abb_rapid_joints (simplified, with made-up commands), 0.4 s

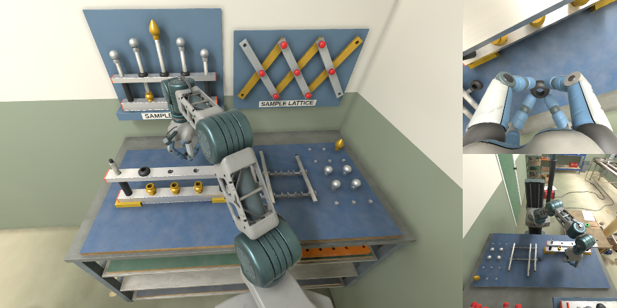R joints -24 -4 34 66 0 80 6, 623 287 138, 1 0 -100, 93 37 1, 30, tips 0 -24 157, 24 0 157, 0 25 157, -24 0 157. Torso joints 586. Base. Head -4 43. Camera 23 158 684, 73 -5 -68, -6 -100 0
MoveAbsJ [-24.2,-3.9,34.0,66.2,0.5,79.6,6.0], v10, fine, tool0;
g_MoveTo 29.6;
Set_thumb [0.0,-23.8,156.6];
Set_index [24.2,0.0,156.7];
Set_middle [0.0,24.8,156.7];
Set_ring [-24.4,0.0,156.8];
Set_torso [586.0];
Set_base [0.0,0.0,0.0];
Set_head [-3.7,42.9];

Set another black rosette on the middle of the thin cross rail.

MoveAbsJ [-26.9,-6.3,22.8,70.2,0.3,87.0,7.7], v300, fine, tool0;
g_MoveTo 15.0;
Set_thumb [0.0,-17.4,154.1];
Set_index [13.8,0.0,152.4];
Set_middle [0.0,14.3,152.3];
Set_ring [-13.9,0.0,152.5];
